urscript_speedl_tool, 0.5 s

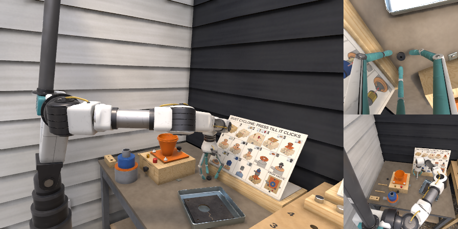R 222 552 1024, 7 100 5, -90 4 43, 58, tips 0 -35 199, 31 18 199, -31 18 200. Base. Camera 579, 1 22 98, 100 -4 0

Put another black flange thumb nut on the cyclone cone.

speedl(in_tool([0.002, 0.002, 0.012, 0.00, 0.00, 0.00]), a=5)
rq_move(243)
set_thumb([0.000, 0.036, 0.000])
set_index([-0.031, -0.016, 0.000])
set_middle([0.031, -0.019, 0.000])
set_base([0.000, 0.000, 0.000])
